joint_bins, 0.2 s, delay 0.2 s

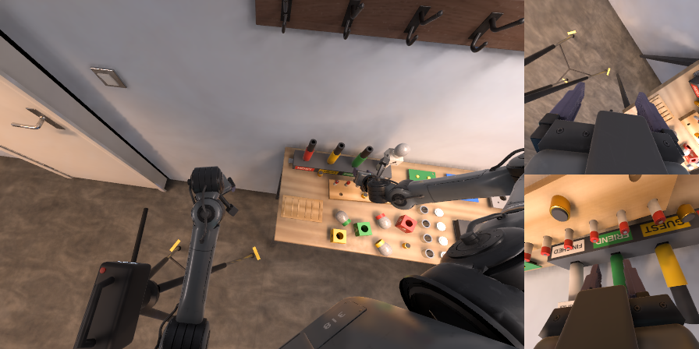R joints 0 75 -72 96 20 -45 -66, 279 -566 105, 46 -45 -77, 70 71 0, 42. L joints 15 -4 -39 90 12 -100 27, 462 -12 241, 12 0 -99, 0 -100 0, 94. Torso joints 710. Base. Camera 207 -30 967, 31 -19 -93, -53 -85 0

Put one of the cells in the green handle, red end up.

135 133 137 125 82 153 151 94 128 128 128 128 128 128 128 255 128 128 128 128
